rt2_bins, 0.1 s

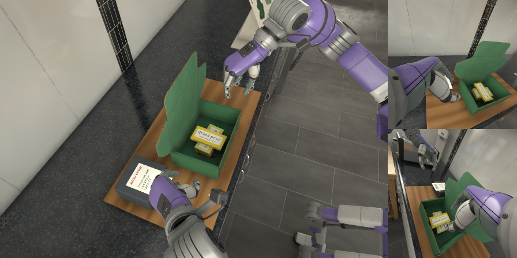R 567 -38 248, 0 13 -99, 76 65 9, 22, tips 15 20 125, 15 71 126, 6 44 74, -10 40 66. L 605 236 219, -4 -69 -73, -100 6 0, 23, tips 15 -20 124, 15 -72 126, 6 -44 74, -10 -40 66. Base. Camera 478 434 732, 25 -53 -81, -92 -39 -4

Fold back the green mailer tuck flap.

0 141 127 142 133 127 108 217 128 128 128 128 125 128 128 128 128 128 128 128 144 125 131 118 128 138 215 128 129 128 128 128 128 128 128 128 128 128 128 128 128 128
